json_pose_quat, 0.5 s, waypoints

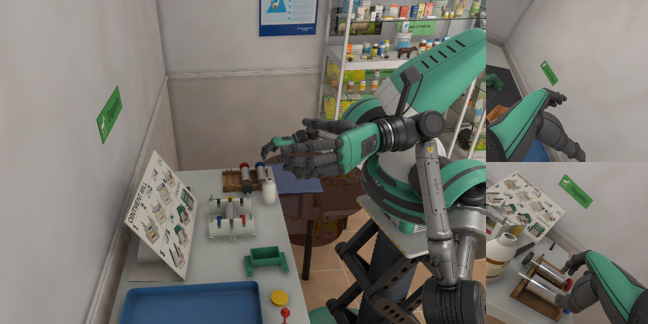R 221 -589 114, 49 -9 -87, 85 -17 50, 46, tips 15 16 125, 24 77 126, 7 77 126, -10 41 65, -21 39 59. L 459 194 672, 74 -66 -11, -66 -75 4, 96, tips 15 12 123, 21 -106 124, 4 -106 125, -13 -107 122, -28 -104 102. Base. Camera 708 724 986, -22 -82 -53, -96 27 -2
{"right": {"position": [0.221, -0.589, 0.114], "rotation": [0.196, 0.748, 0.612, 0.166], "gripper": 0.046, "thumb": [0.015, 0.016, 0.125], "index": [0.024, 0.077, 0.126], "middle": [0.007, 0.077, 0.126], "ring": [-0.010, 0.041, 0.065], "little": [-0.021, 0.039, 0.059]}, "left": {"position": [0.459, 0.194, 0.672], "rotation": [0.249, 0.701, -0.252, 0.619], "gripper": 0.096, "thumb": [0.015, 0.012, 0.123], "index": [0.021, -0.106, 0.124], "middle": [0.004, -0.106, 0.125], "ring": [-0.013, -0.107, 0.122], "little": [-0.028, -0.104, 0.102]}, "base": [0.000, 0.000, 0.000]}

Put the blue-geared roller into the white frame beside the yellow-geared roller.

{"right": {"position": [0.223, -0.592, 0.102], "rotation": [0.194, 0.748, 0.613, 0.165]}}
